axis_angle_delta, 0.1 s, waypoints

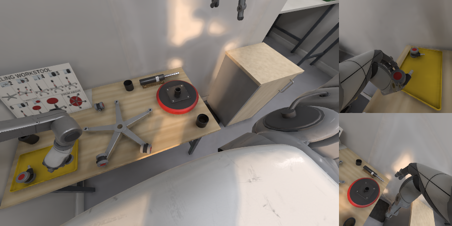R 507 -416 1250, 0 0 -100, 100 0 0, 104, tips 9 -10 133, 26 112 135, 7 113 135, -11 43 72. L 462 375 793, 30 24 -92, 66 -75 2, 40, tips 14 -22 134, 27 -79 135, 6 -78 135, -11 -44 64. Base. Head -25 57. Camera 118 -30 1413, 49 -23 -84, -42 -91 0

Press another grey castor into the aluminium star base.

right position: 0.0 0.0 0.0; rotation: -0.11 -0.99 0.04 0.1; thumb: 0.0 0.0 0.0; index: -0.1 0.0 0.0; ring: -0.1 0.0 0.0
left position: 2.0 -7.9 4.3; rotation: -0.96 0.17 0.23 14.6; gripper: 2.6; thumb: 0.7 -5.4 -2.6; index: -0.5 3.2 -1.1; middle: -0.1 2.7 -1.2; ring: 0.0 -0.1 -0.2
base: 0.0 -0.1 0.0
